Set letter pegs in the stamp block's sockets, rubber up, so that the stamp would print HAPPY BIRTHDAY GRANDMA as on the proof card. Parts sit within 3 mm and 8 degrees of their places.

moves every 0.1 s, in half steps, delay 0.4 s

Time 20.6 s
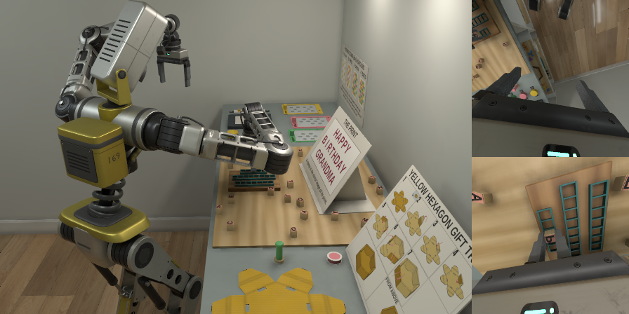C525 R510688621500600500499500400019e525643551 L439620666500600500416500554110e369578671

hold
hold
R500496500500500500496
R500482500
R505468495
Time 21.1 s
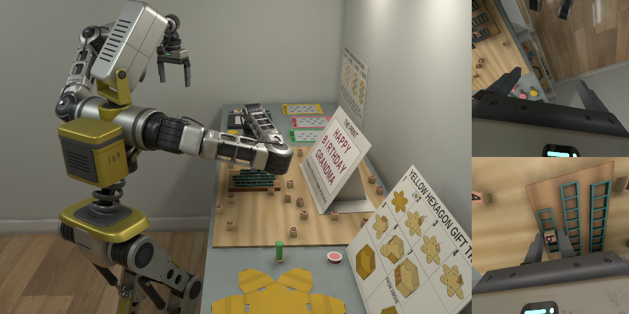C525 R510689621500600500499500400028e525644551 L439620666500600500416500554110e369578671

R522470467500496498500
R542482436499490496500
R556490417501488496500
R560496408501486496500
R562496407501486494500
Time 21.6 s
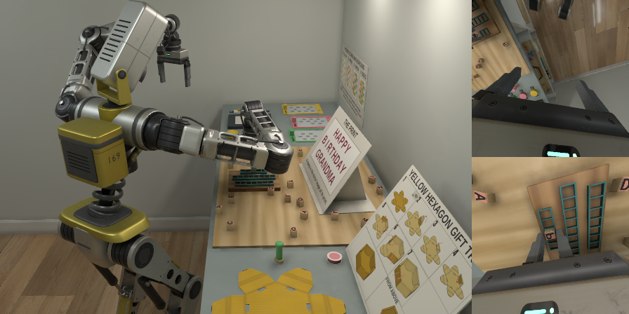C525 R511684620500600500500500400024e525641549 L439620666500600500416500554110e369578671

R562498407499486494500
R562498407499486494500
R560496406501488494500
R560496406501488494500e450446427
R560498406501486496500
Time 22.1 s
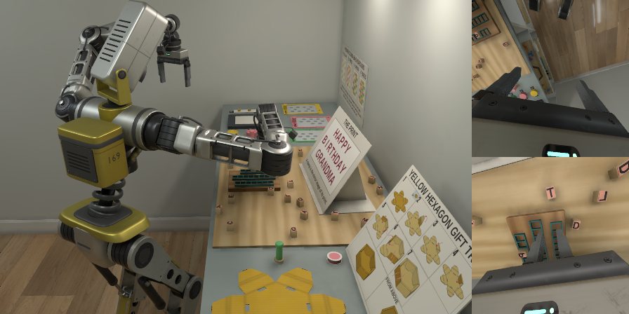C525 R527682597505600501512501401024e520629522 L439620666500600500416500554110e369578671

R562498407501486496500
R562498407501486494500
R562498407501486494500
R563498409501484496500
R564500415500482498500e483498485
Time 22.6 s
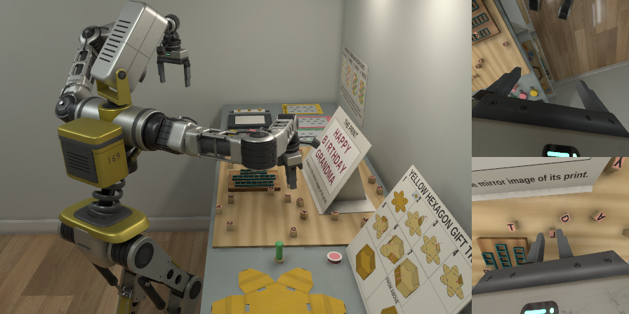C525 R543681571510599503524501403024e507614504 L439620666500600500416500554110e369578671

R566502423500482500500
R570506434498478502500
R572508446496474503500
R576512462495468505500
R577512476493462508500
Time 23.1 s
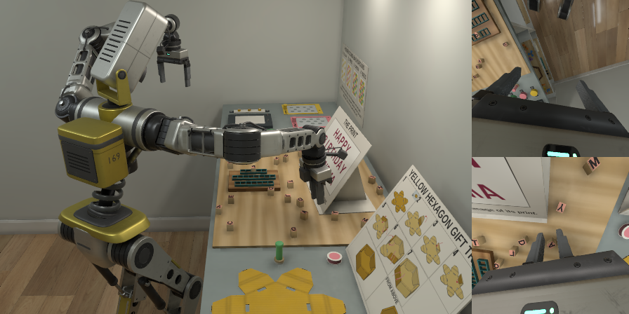C525 R561681547512599505538500407024e501611498 L439620666500600500416500554110e369578671

R574514491492462510500
R567514500489464508500
R548512506491472506500
R530508506495482503500
R515506505496492501500
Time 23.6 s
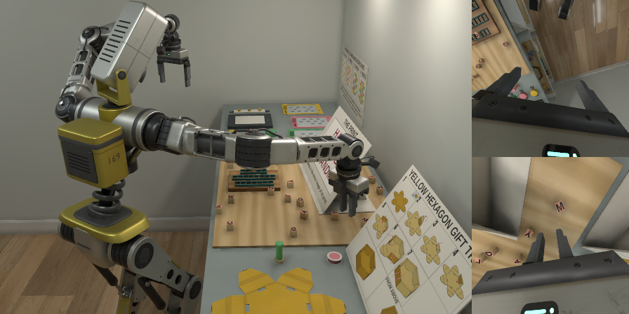C525 R581683536505600505562501422024e513620509 L439620666500600500416500554110e369578671

R505506503498498500500
hold
hold
hold
hold
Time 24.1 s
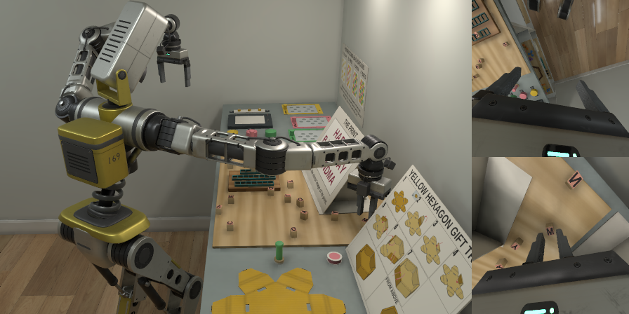C525 R590686537500600500575500434024e520628521 L439620666500600500416500554110e369578671

hold
R500514500
R498526500
R498532500
R500526500
R500516500
R500508500500500500488
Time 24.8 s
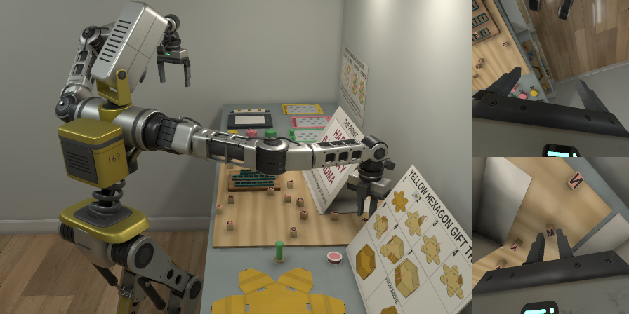C525 R590688537500600500575500434024e520628521 L439620666500600500416500554110e369578671

R500502500
hold
hold
R500498500500500500495
R500482500
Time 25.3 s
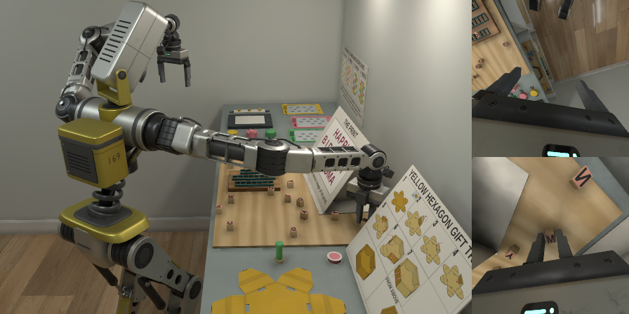C525 R590693537500600500575500434015e520629521 L439620666500600500416500554110e369578671

R496464499500498500500
R478446490500496500500
R455440481500492500500
R422458471500488500500
R397484467500484500500e424436410
R378496473500482502500e413442416
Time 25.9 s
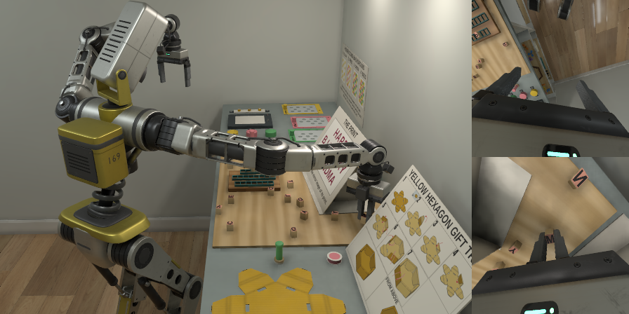C525 R588686536500600500576500435015e518626518 L439620666500600500416500554110e369578671

R366502485503480504500
R364502506501478504500
R367500530500480502500
R381500558500480502500
R397502583500478502500e482492492
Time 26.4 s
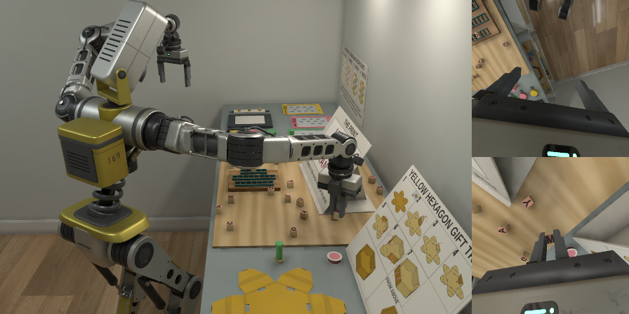C525 R560680529501600500585499447015e498610496 L439620666500600500416500554110e369578671

R418504607500478502500
R438508621502480502500
R455528628502480502500
R469548625500480500500
R482550600500484500500
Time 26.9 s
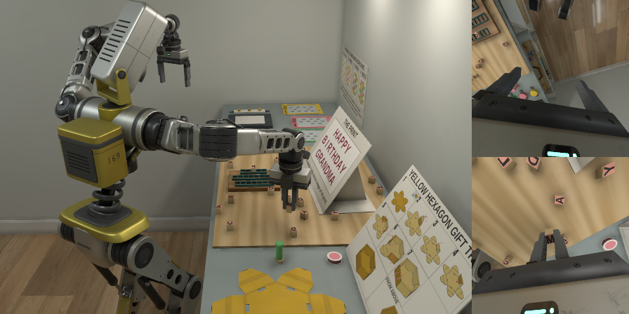C525 R530681547500600499594500465015e489604492 L439620666500600500416500554110e369578671

R490538568502490500500
R495526536
R501518512
hold
R500502500
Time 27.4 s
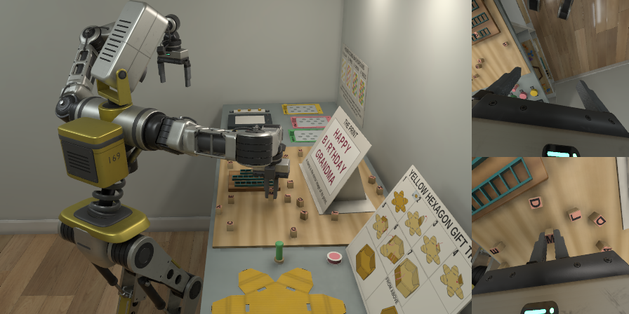C525 R522691575500600500598500480015e510616506 L439620666500600500416500554110e369578671

hold
hold
hold
R500500498500498500513
hold
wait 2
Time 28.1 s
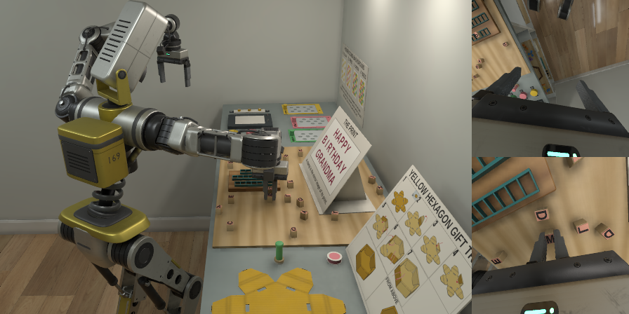C525 R522693576500600500598500480015e511618508 L439620666500600500416500554110e369578671

R500494500500500500506
R500478500
R504460497500502500500
R512446489502506500500
R529446473508512498500e466480466
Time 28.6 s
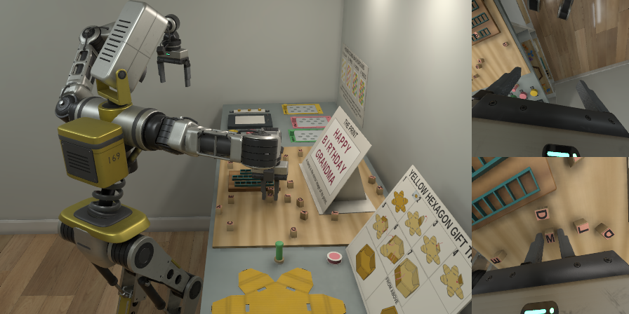C525 R522693576500600500598500481034e511618508 L439620666500600500416500554110e369578671

R554468448513520495500
R577490431519528494500
R592498423523534491500
R601500426522536489500
R606500431522536487500e476504483
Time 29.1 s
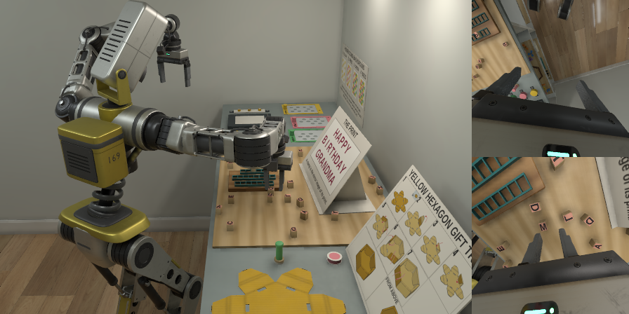C525 R529681570502600506596500472034e504613500 L439620666500600500416500554110e369578671

R612500440522536487500e489518488
R616500447519536486500
R619500454519536484500
R621500464517536482500
R623502474516536480500
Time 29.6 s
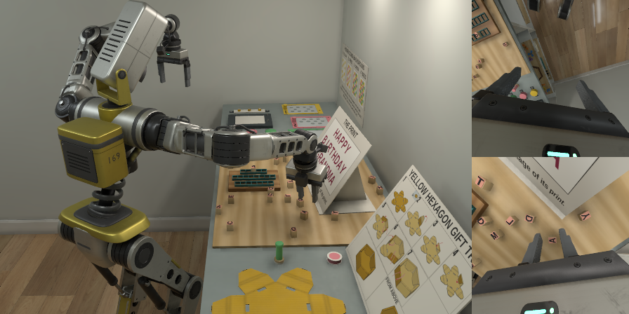C525 R556681551516596524582501442034e494610493 L439620666500600500416500554110e369578671

R625502484514538479500
R627502492514538479500
R623504501512536479500
R609510506508530480500
R579520508505522485500
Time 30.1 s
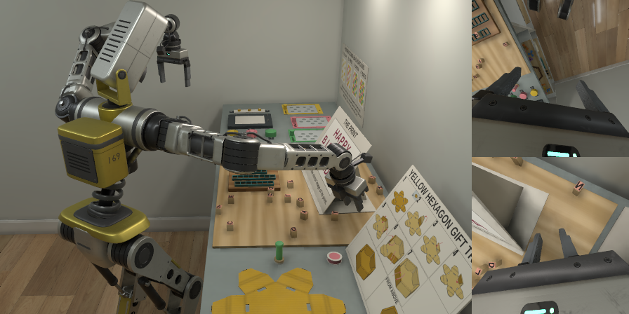C525 R590681541541587529557500418034e502616499 L439620666500600500416500554110e369578671

R547522509504514489500
R520518506
R505510503
hold
hold
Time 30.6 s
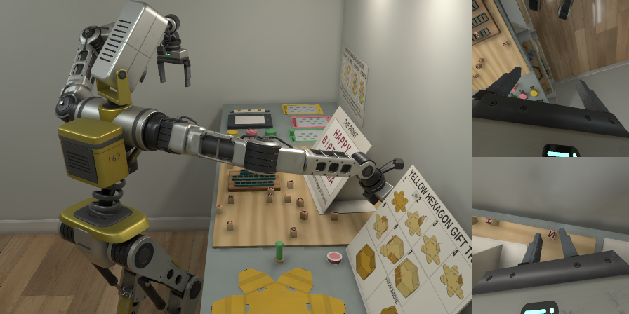C525 R614684541560577523536500407034e514623511 L439620666500600500416500554110e369578671

hold
R500500502
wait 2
R500516502
R500530502
R500534502
R500528500
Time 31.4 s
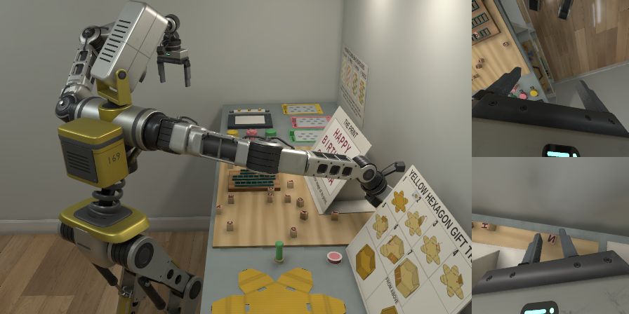C525 R615685542560577523536500407034e515624512 L439620666500600500416500554110e369578671

R500518500
hold
hold
R500500500500500500478
hold
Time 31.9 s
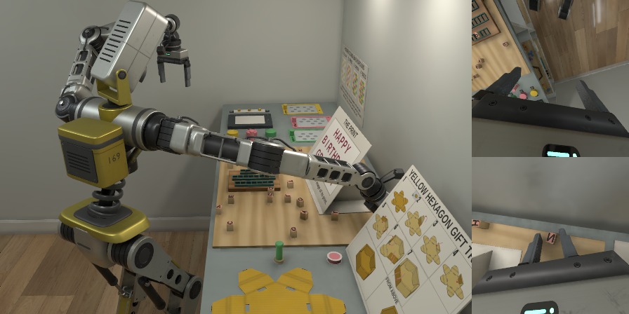C525 R615692542560577523536500407034e516626514 L439620666500600500416500554110e369578671

hold
hold
R498498500
R498486500500500500495
R496472499
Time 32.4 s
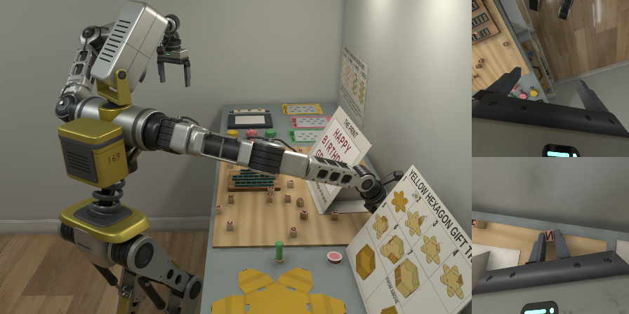C525 R615693542560576523536500407016e516626514 L439620666500600500416500554110e369578671

R478460501502498500500
R455456501502494500500e463474451
R432464498502488498500
R416474497502482498500
R407480495502476498500
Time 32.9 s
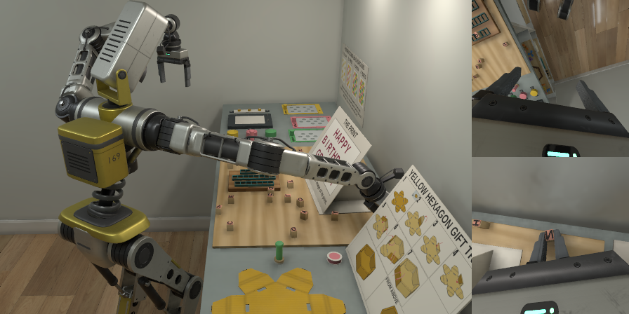C525 R614689542560576523536500407015e514623511 L439620666500600500416500554110e369578671

R403478498502474498500
R401478505504474497500
R400478513504474497500e425494453
R405480522504474497500
R411484535504476497500
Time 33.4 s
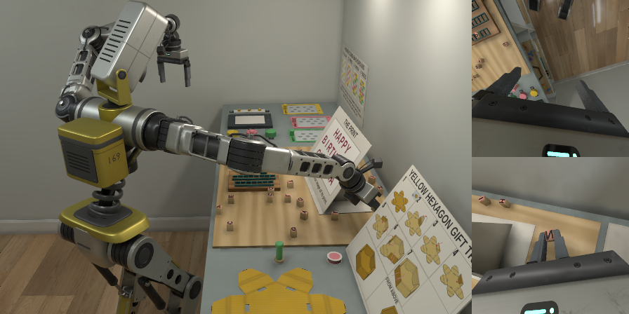C525 R593680541558575533549500413015e497614495 L439620666500600500416500554110e369578671

R421490551502478500500
R428496564502478500500
R437502579502476500500
R444506592502476498500e520492510
R449508599500478500500e539492520
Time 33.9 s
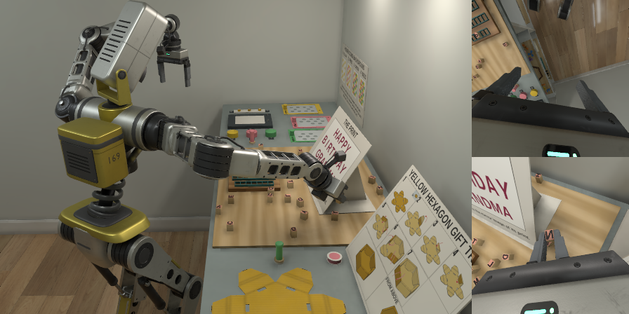C525 R568675547551572547567500426015e481611486 L439620666500600500416500554110e369578671

R454510602500480500500e548494525
R456510601500480502500
R456510601498480502500
R454510602496480501500
R454510602496480501500
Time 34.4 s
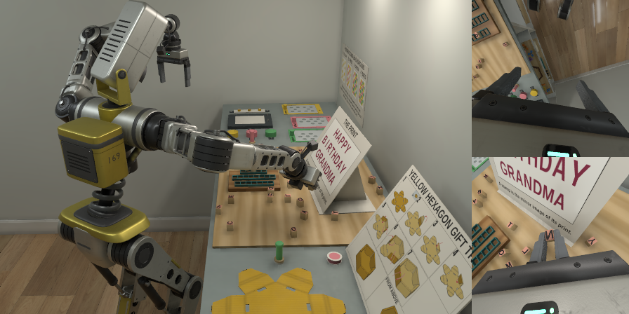C525 R552676571541571557581500442015e488608490 L439620666500600500416500554110e369578671

R456510601498480502500
R456510601498480502500
R458510601496480501500
R458510601496480501500
R458510601496480501500
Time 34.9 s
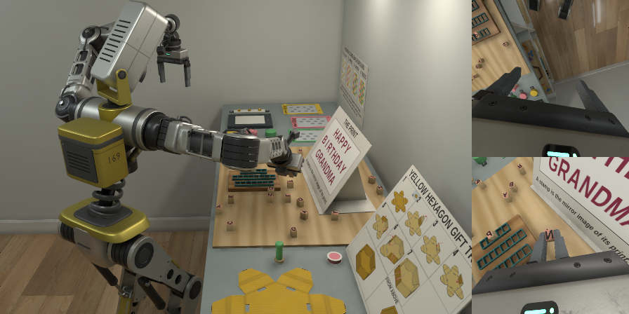C525 R540679598529573562591500458015e505616501 L439620666500600500416500554110e369578671

R457512599496482501500
R465522585496484501500
R471536565498488500500
R483542536500492500500
R494540511
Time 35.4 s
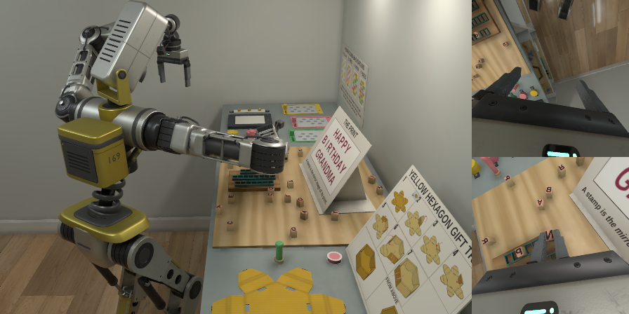C525 R528682626516576564597500476015e520629522 L439620666500600500416500554110e369578671

R500530498
R502518498e501498504
R500508500
hold
hold
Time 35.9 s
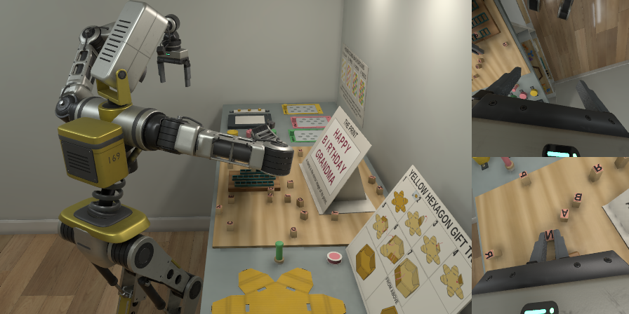C525 R523691638510576564599500484015e523636532 L439620666500600500416500554110e369578671

hold
hold
R500500500500500500517
hold
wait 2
R500492500
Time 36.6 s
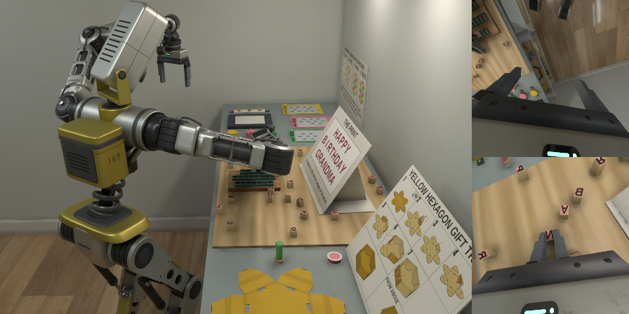C525 R523692638510576564599500484015e524635532 L439620666500600500416500554110e369578671

R500474500
R496456503498498500500
R493444506496496501500
R476448521488486501500
R450468543476472501500
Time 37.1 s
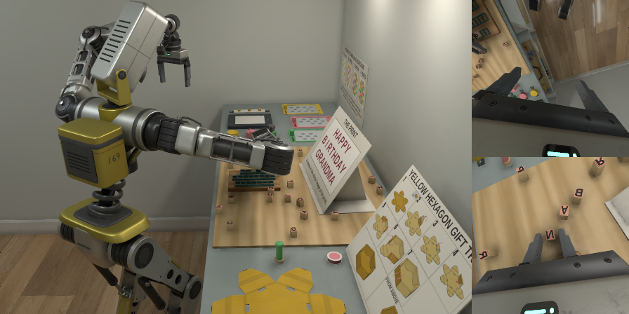C525 R523690638510576564599500484032e524635532 L439620666500600500416500554110e369578671

R427482560465460501500
R413486571459454498500e508500654
R407486575458450495500e491490670
R406486577457448491500e469482674
R407486575458448486500e446474673
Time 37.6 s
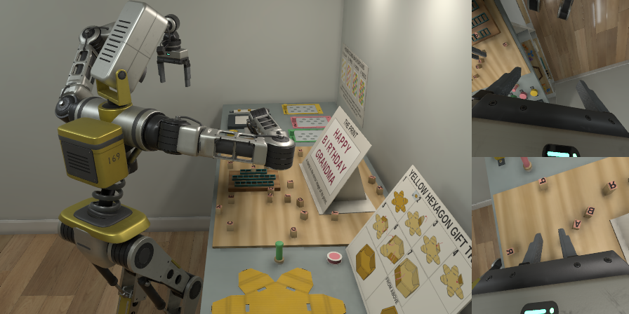C525 R513679646499586551600500503032e526635547 L439620666500600500416500554110e369578671

R409486574461450482500e426466661
R421488562470458482500
R444492545481472486500
R470496525490484492500
R488498511
